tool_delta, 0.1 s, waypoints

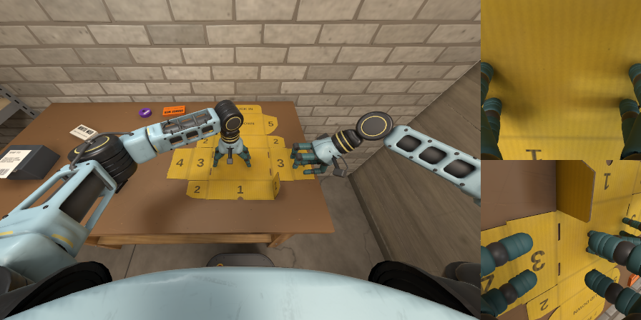R 181 441 281, -62 78 -1, -78 -62 -1, 40, tips 19 -28 112, 19 28 112, -19 28 112, -19 -29 113. L -33 517 356, 0 100 1, -100 0 0, 112, tips 19 66 131, 19 -66 131, -19 -66 131, -19 66 131. Base. Head 0 55. Camera 1402, 0 82 57, 100 0 0

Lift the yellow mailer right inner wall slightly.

R473468487500500500500t500500500i500501500m500501500r500500500 L501499506502500500500t501497501i500501501m500501500r500496501 B500500500 E499500
